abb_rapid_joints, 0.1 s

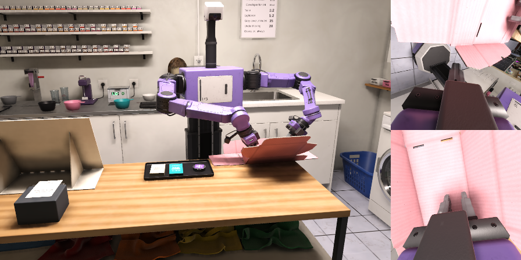R joints 81 18 86 80 -68 -69 -6, 536 61 879, 5 42 -90, 99 -10 1, 28. L joints 89 83 69 109 -32 -73 23, 402 273 873, -9 -66 -74, -6 -74 67, 0. Torso joints 745. Base. Camera 1702 -527 1384, -93 24 -28, 26 97 -1
T_ROB_R: MoveAbsJ [81.4,18.2,86.3,80.4,-67.9,-69.2,-5.6], vmax, fine, tool0;
T_ROB_R: g_MoveTo 27.6;
T_ROB_L: MoveAbsJ [89.4,83.1,68.7,109.4,-31.9,-72.6,22.5], vmax, fine, tool0;
T_ROB_L: g_MoveTo 0.0;
Set_torso [744.7];
Set_base [0.0,0.0,0.0];

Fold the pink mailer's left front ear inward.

T_ROB_R: MoveAbsJ [80.7,17.7,85.9,79.6,-68.2,-68.9,-6.1], vmax, fine, tool0;
T_ROB_R: g_MoveTo 28.0;
T_ROB_L: MoveAbsJ [89.3,82.4,68.6,108.7,-31.7,-72.5,22.3], vmax, fine, tool0;
